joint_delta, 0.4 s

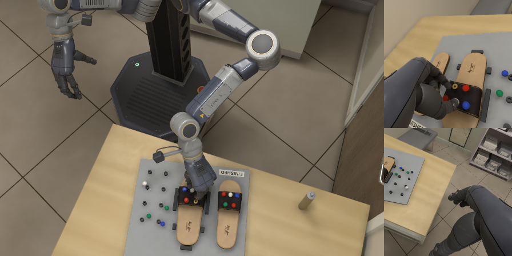R joints -76 82 57 107 -59 -102 -14, 435 38 287, -11 32 -94, 99 10 -8, 96, tips 15 -12 123, 21 106 124, 4 106 125, -13 107 122, -28 104 102. L joints 64 91 -107 85 52 -62 99, 560 444 94, 16 -9 -98, -51 -86 0, 11, tips 15 -28 124, 15 -65 126, 6 -44 67, -10 -41 58, -22 -39 54. Torso joints 498. Camera 895 626 1382, -37 -19 -91, -42 91 -2

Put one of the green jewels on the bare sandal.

R500501499500499499500500 L334448516396449422691499t500500500i500499500m500502506r500501505l501500504
